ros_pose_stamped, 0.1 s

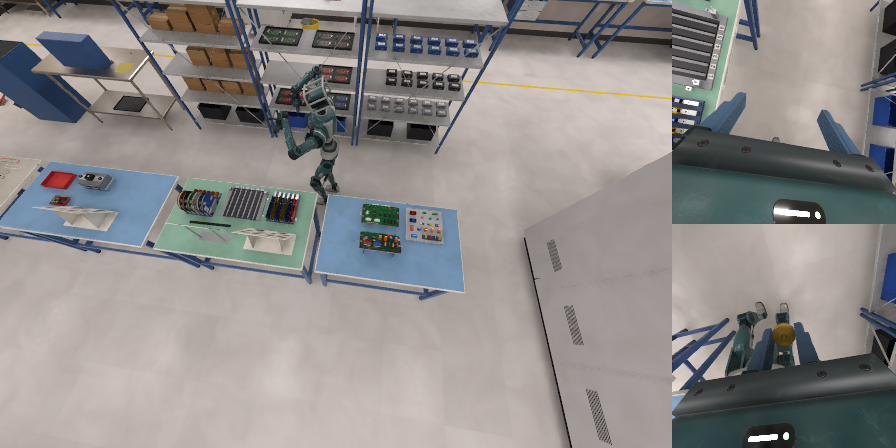R 315 -217 265, 2 1 -100, 0 -100 -1, 29. L 388 252 421, 58 0 -82, 0 -100 0, 100. Base. Camera -363 1639 1799, 7 -41 -91, -99 -16 0
right_pose: {position: {x: 0.3150, y: -0.2171, z: 0.2646}, orientation: {x: -1.000, y: 0.002, z: -0.010, w: 0.006}}
right_gripper: {position: 0.0288}
left_pose: {position: {x: 0.3875, y: 0.2523, z: 0.4209}, orientation: {x: 0.953, y: 0.000, z: 0.303, w: 0.001}}
left_gripper: {position: 0.1004}
base: {forward: 0.0000, left: 0.0000, turn_left: 0.000}

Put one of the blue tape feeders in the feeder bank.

right_pose: {position: {x: 0.3145, y: -0.2169, z: 0.2650}, orientation: {x: -1.000, y: 0.002, z: -0.010, w: 0.006}}
right_gripper: {position: 0.0000}
left_pose: {position: {x: 0.3869, y: 0.2526, z: 0.4211}, orientation: {x: 0.953, y: 0.000, z: 0.304, w: 0.002}}
base: {forward: 0.0331, left: -0.0012, turn_left: 0.001}
